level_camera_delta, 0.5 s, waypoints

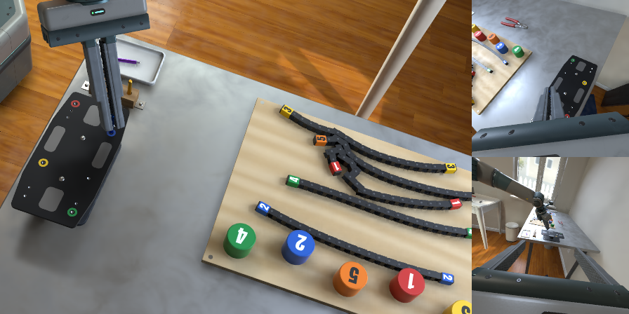R -464 596 703, 87 30 -40, -38 -12 -92, 128. L -25 758 528, 24 82 -52, -92 1 -40, 5. Camera 839, 16 83 53, 98 -19 0

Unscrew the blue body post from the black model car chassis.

R499500500500500500500 L500498499499447500495
